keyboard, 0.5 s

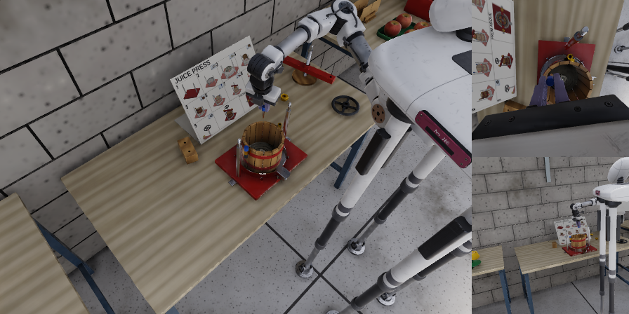R 103 838 830, 13 97 22, 87 0 -50, 15. Base. Camera 1806, 0 81 59, 100 0 0

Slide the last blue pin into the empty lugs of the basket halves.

> d55 f18 e14 x15
